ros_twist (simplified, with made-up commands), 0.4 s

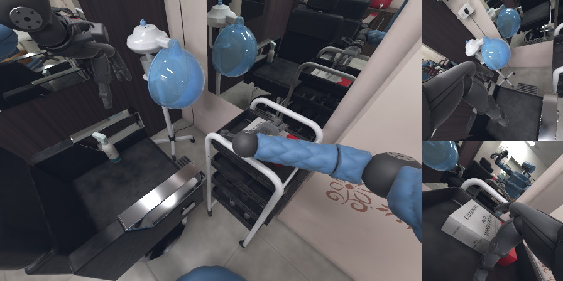R 595 -204 316, 26 -26 -93, 66 -66 37, 96, tips 17 -36 107, 31 122 115, 6 131 108, -21 131 104. L 553 227 574, 0 0 -100, -100 0 0, 96, tips 17 13 122, 29 -106 123, 6 -107 125, -18 -107 121. Camera 163 -1 818, 66 -1 -75, -2 -100 0

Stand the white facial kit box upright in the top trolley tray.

right_twist: {linear: {x: 0.031, y: 0.013, z: 0.006}, angular: {x: 0.08, y: 0.08, z: 0.00}}
right_gripper: {position: 0.096}
right_thumb: {thumb_x: 0.000, thumb_y: 0.000, thumb_z: 0.000}
right_index: {index_x: -0.001, index_y: -0.011, index_z: 0.008}
right_middle: {middle_x: 0.000, middle_y: 0.000, middle_z: 0.000}
right_ring: {ring_x: 0.000, ring_y: 0.000, ring_z: 0.000}
left_twist: {linear: {x: 0.000, y: 0.000, z: 0.000}, angular: {x: 0.00, y: 0.00, z: 0.00}}
left_gripper: {position: 0.096}
left_thumb: {thumb_x: 0.000, thumb_y: 0.000, thumb_z: 0.000}
left_index: {index_x: 0.000, index_y: 0.000, index_z: 0.000}
left_middle: {middle_x: 0.000, middle_y: 0.000, middle_z: 0.000}
left_ring: {ring_x: 0.000, ring_y: 0.000, ring_z: 0.000}
